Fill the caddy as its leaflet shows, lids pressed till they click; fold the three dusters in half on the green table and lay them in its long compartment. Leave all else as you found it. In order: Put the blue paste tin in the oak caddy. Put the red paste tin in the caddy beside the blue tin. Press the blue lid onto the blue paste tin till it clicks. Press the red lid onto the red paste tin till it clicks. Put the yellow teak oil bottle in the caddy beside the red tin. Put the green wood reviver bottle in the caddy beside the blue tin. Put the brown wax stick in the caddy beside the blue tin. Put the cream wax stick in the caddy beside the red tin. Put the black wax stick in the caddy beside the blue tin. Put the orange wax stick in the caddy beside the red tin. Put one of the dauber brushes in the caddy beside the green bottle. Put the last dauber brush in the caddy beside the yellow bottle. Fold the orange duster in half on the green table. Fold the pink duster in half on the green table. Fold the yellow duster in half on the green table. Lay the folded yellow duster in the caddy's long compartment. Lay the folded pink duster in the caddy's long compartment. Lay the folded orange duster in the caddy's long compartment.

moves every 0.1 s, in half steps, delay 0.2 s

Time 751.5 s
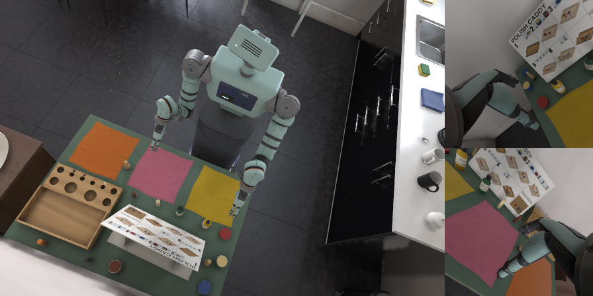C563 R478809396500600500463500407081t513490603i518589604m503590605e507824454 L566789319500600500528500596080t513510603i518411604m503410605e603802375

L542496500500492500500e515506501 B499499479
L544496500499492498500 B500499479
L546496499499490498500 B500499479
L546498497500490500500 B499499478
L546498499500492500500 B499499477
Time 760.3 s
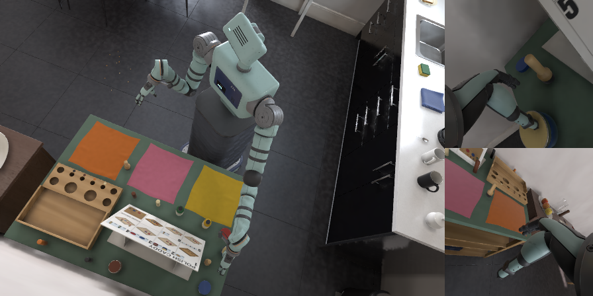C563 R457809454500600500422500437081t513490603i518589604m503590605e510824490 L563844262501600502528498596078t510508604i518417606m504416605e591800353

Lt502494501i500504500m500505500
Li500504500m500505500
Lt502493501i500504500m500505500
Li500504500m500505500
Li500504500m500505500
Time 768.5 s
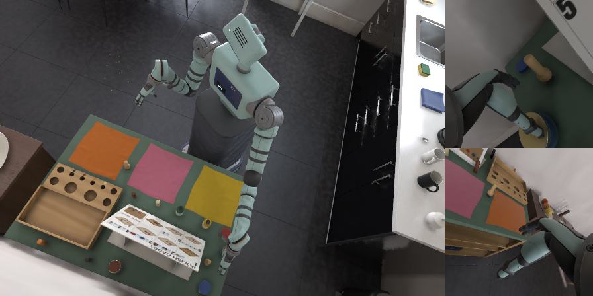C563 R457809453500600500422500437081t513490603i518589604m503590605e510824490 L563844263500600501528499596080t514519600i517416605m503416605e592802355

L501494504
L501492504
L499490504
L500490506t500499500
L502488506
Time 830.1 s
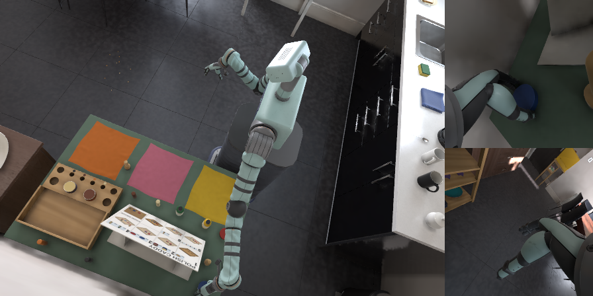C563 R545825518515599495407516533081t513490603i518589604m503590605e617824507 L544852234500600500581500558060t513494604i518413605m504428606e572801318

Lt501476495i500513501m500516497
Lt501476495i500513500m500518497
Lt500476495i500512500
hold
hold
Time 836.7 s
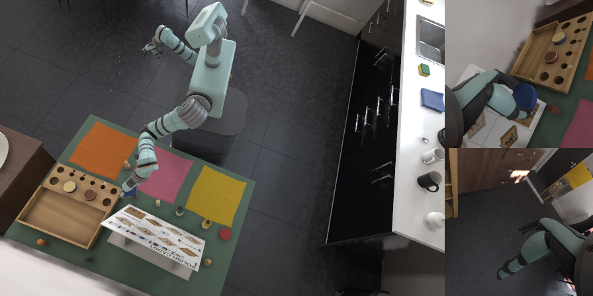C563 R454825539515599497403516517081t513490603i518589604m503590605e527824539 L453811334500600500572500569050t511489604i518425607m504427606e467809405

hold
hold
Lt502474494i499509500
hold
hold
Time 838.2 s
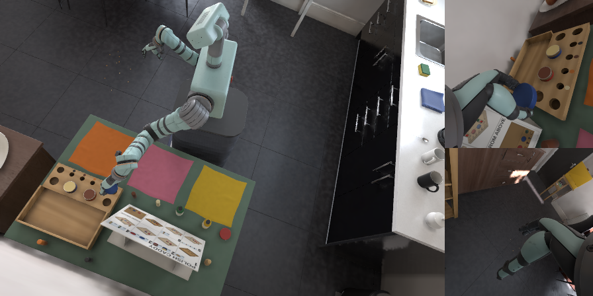C563 R454825539515599497403516517081t513490603i518589604m503590605e526824540 L430814337501600499575499566050t512488604i517425607m504427606e468810407

L424508511499504503500
L424508511498506501500
L424506511498506501500
L424508511499506503500
L425516511499504503500
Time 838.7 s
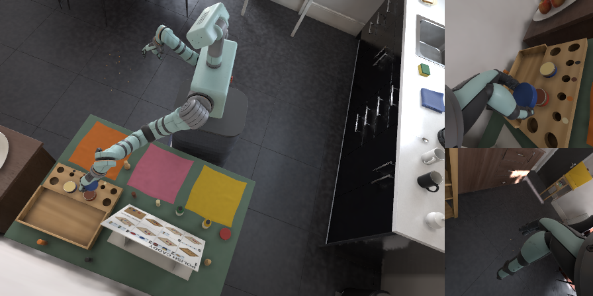C563 R454825539515599497403516517081t513490603i518589604m503590605e526824540 L408817340501600498578500562050t514488604i517425607m504427606e465807404

L427524510499504503500
L437536507499504503500
L449548505
L463552502
L477550500t500475495
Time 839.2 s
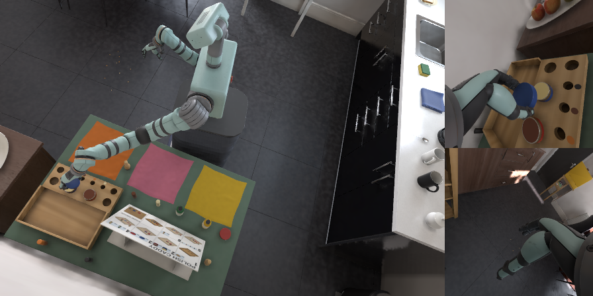C563 R454825539515599497403516517081t513490603i518589604m503590605e527824540 L387824342502600498581500559050t514488604i517425607m504427606e460803399

L487536500
L494520500
L498508501
hold
hold
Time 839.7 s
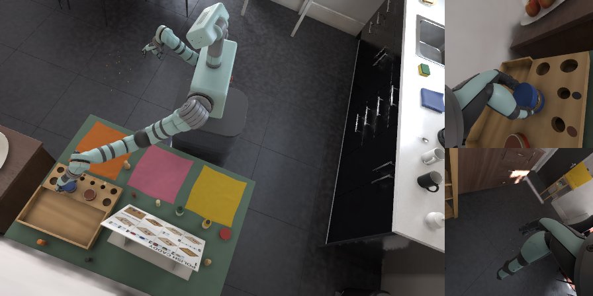C563 R454825538515599497403516517081t513490603i518589604m503590605e527824540 L380836343501600497581501558050t514488605i517425607m504427606e461803394

hold
hold
L502498499498500501500t499475494
L502500499497500499500
L502500499497500497500
L503502501497500497500
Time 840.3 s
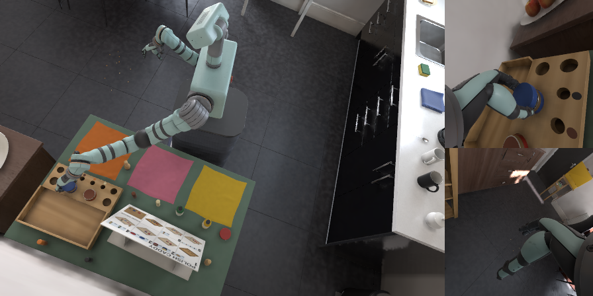C563 R454825539515599497403516517081t513490603i518589604m503590605e526824539 L380837342501600497581501558050t514488605i517425607m504427606e461803394

L503502501497500497500
L502502499
L502502499
L503504501
L503504501
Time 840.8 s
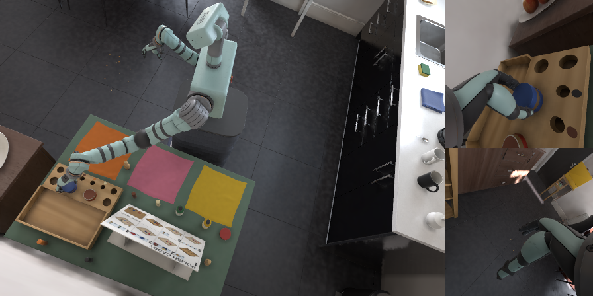C563 R454825539515599497403516517081t513490603i518589604m503590605e526824539 L380838342503600494581501558050t513488604i517425607m504427606e461803394

L503504501
L502504499
L502502499
L502500499
L503500501
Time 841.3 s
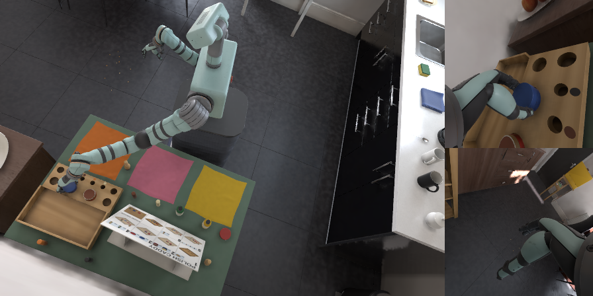C563 R454825539515599497403516517081t513490603i518589604m503590605e526824539 L380840342503600494581500558050t513488604i517425607m504427606e462803393

L503500501
hold
hold
L503504501t502466489i499518499m500520495
L501508502t503463488i499520499m500521495
L501512502t503461486i499522497m500523494
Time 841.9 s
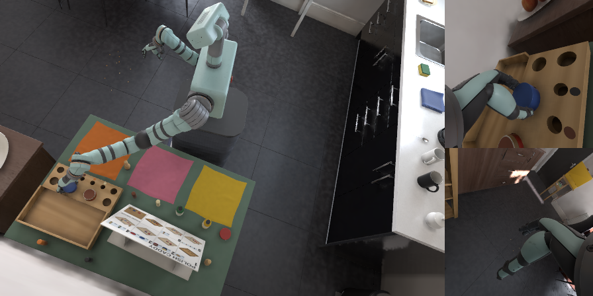C563 R454825539515599497403516517081t513490603i518589604m503590605e526824540 L380841342503600494581501558050t512488604i517425607m504427606e462803393

L503514501i500521498
hold
L502514499
L502516499
L503518501
hold
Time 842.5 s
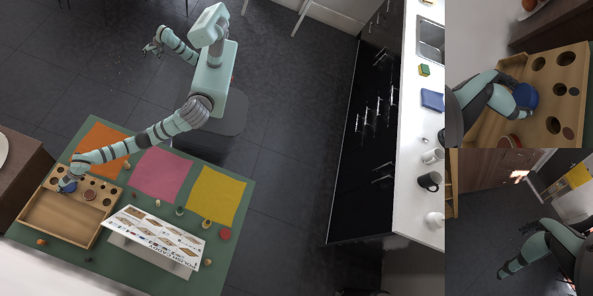C563 R454825539515599497403516517081t513490603i518589604m503590605e526824540 L380841342503600494581501559049t512488604i517426606m503427605e462803393

Lt505461486i500522498m501520496
L502518499
L502520499
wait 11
L502522499
hold
hold
L502518499t504464488i499520498m501519496
L502514499t504466490i499518499m501518497
L502512499t504468491i500516500
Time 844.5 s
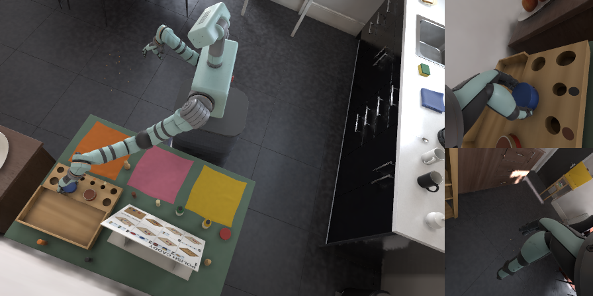C563 R454825539515599497403515517081t513490603i518589604m503590605e526824540 L380842342502600493581502559049t512488604i518426606m503427605e462804393

L502508499t504469492i500515500m501517497
L502504499t503470492
L502502499t503471492i500514499m501516497
L503502501t503471493i500514500
L503500501i500513500
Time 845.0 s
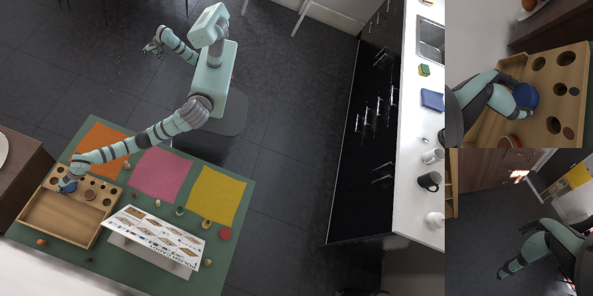C563 R454825539515599497403516517081t513490603i518589604m503590605e526824540 L380841342503600494581501558049t512488604i518425606m503427605e462804393

hold
hold
L503496501
L503494501t501472493
L502492499
L502490499
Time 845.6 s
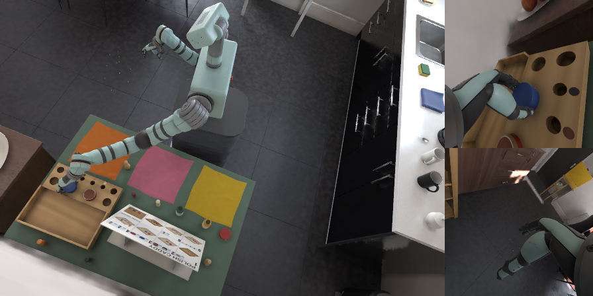C563 R454825539515599497403516517081t513490603i518589604m503590605e526824539 L380841343503600494581501558049t513488604i518425606m503427605e462804393

L503490501
L503492501
hold
hold
hold
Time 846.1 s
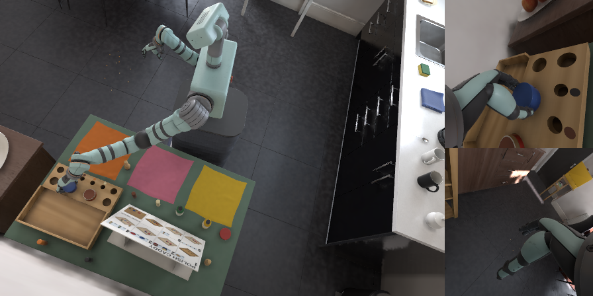C563 R454825539515599497403516517081t513490603i518589604m503590605e526824539 L380840342503600494581501558049t513488604i518425606m503427605e462803394

hold
L503500501
L503502501
L503502501t499472493
hold
L503498501
hold
L502498499
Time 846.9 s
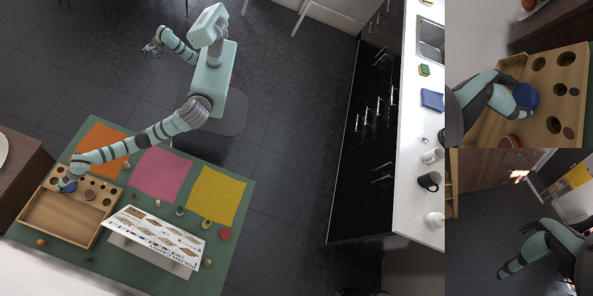C563 R454825539515599497403516517081t513490603i518589604m503590605e526824539 L380841342503600494581501558049t512488604i518425606m503427605e462804393

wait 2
Lt501479496i500509500m501512498
Lt500493499i500503500m500504500
Lt500501500i500499500m500499500
L503498501t500501500i500499500
Lt500501500i500498500m500498500
Lt500501500i500498501m500498500
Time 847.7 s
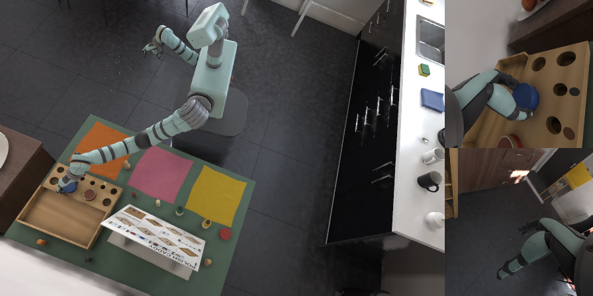C563 R454825539515599497403516517081t513490603i518589604m503590605e526824539 L380841342503600494581501558053t511491604i518424606m503426605e462803393

Lt500506500i500494500m500494500
Lt501513500i500491499m500492500
Lt501511500i500492498m500495500
Lt501506500i500496499m500499500
Lt501501500i500499500m500502500
Li500501500
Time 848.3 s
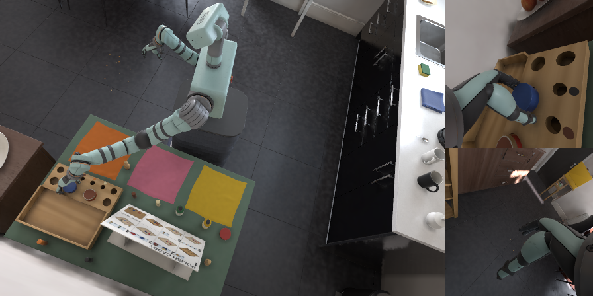C563 R454825539515599497403516517081t513490603i518589604m503590605e526824539 L380841342503600494581501558072t512501604i518415606m503418606e462804393

Li500503500
Li500503500
Li500503500
L502494499t500503500i500498500m500496500
L502482499
L503466501
L507438502
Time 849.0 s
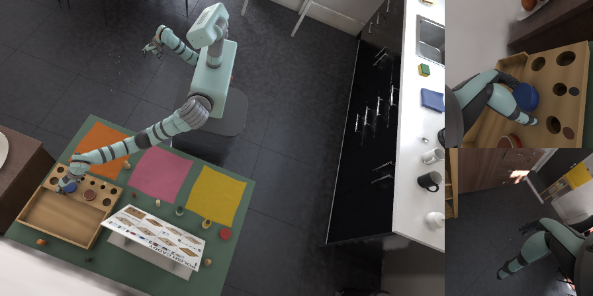C563 R454825539515599497403516517081t513490603i518589604m503590605e526824539 L380841342503600494581501558072t512503604i518417606m503419606e462803393

L518416498
L545424495502496499500
L571440491503494501500
L587458487503492501500
L592470485502490499500
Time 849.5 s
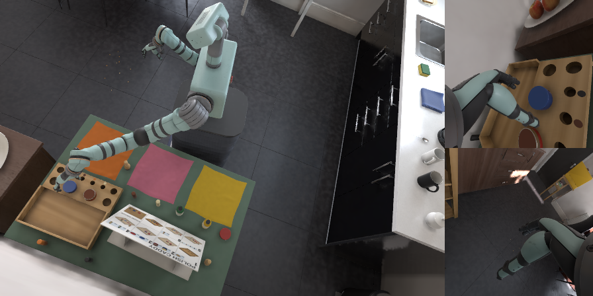C563 R454825539516599497403516517081t513490603i518589604m503590605e526824539 L385825342503600495581501559077t512506604i518415605m503416606e460802397

L594476485504490499500
L597478486504492499500
L599480485502492499500
L598480483502492499500
L597480482504492501500
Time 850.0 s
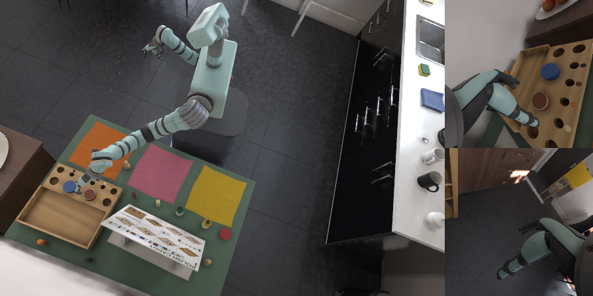C563 R454825539515599497403516517081t513490603i518589604m503590605e526824540 L409817338501600498576501565077t512506604i518415605m503416606e465807405

L595484482504492499500
L595486480502490499500
L596486478502488499500
L598486477502486499500e503502484
L598488477501486497500
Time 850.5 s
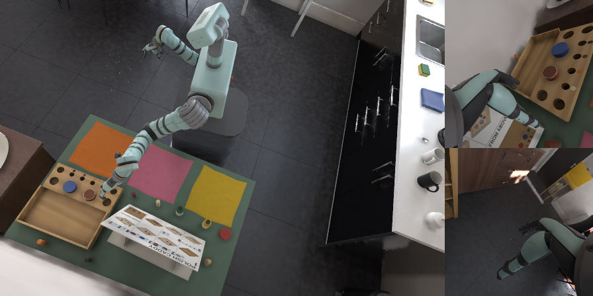C563 R454825539515599497403516517081t513490603i518589604m503590605e526824540 L435813333499600500570501571077t512506604i518415605m503416606e467809407

L595490476499484498500
L595492476499484498500
L597494475501486497500
L597494473502484499500
L597494473500484500500
